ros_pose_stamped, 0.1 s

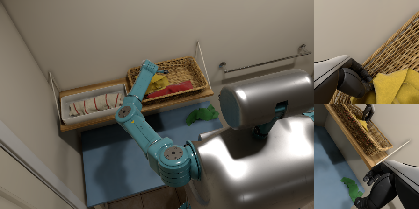R 380 -159 428, 0 0 -100, 95 33 1, 44, tips 15 17 124, 21 76 125, 4 77 125. L 676 176 458, 18 -1 -98, -98 2 -18, 0, tips 16 -42 122, 22 -57 124, 3 -55 124. Base. Camera -244 346 1386, 60 -14 -79, -27 -96 -3
right_pose: {position: {x: 0.3796, y: -0.1587, z: 0.4278}, orientation: {x: 0.580, y: 0.814, z: 0.002, w: 0.001}}
right_gripper: {position: 0.0440}
right_thumb: {thumb_x: 0.0149, thumb_y: 0.0175, thumb_z: 0.1239}
right_index: {index_x: 0.0214, index_y: 0.0764, index_z: 0.1254}
right_middle: {middle_x: 0.0039, middle_y: 0.0766, middle_z: 0.1254}
left_pose: {position: {x: 0.6757, y: 0.1758, z: 0.4582}, orientation: {x: -0.698, y: 0.710, z: -0.067, w: 0.061}}
left_gripper: {position: 0.0000}
left_thumb: {thumb_x: 0.0160, thumb_y: -0.0422, thumb_z: 0.1223}
left_index: {index_x: 0.0216, index_y: -0.0567, index_z: 0.1244}
left_middle: {middle_x: 0.0032, middle_y: -0.0554, middle_z: 0.1239}
base: {forward: 0.0000, left: 0.0000, turn_left: 0.000}

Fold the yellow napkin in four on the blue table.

right_pose: {position: {x: 0.3801, y: -0.1587, z: 0.4276}, orientation: {x: 0.580, y: 0.814, z: 0.002, w: 0.001}}
right_gripper: {position: 0.0441}
right_thumb: {thumb_x: 0.0150, thumb_y: 0.0173, thumb_z: 0.1239}
right_index: {index_x: 0.0213, index_y: 0.0765, index_z: 0.1254}
right_middle: {middle_x: 0.0039, middle_y: 0.0767, middle_z: 0.1254}
left_pose: {position: {x: 0.6786, y: 0.1762, z: 0.4543}, orientation: {x: -0.699, y: 0.710, z: -0.065, w: 0.062}}
left_thumb: {thumb_x: 0.0200, thumb_y: -0.0732, thumb_z: 0.1054}
left_index: {index_x: 0.0195, index_y: -0.0350, index_z: 0.1140}
left_middle: {middle_x: 0.0045, middle_y: -0.0464, middle_z: 0.1190}
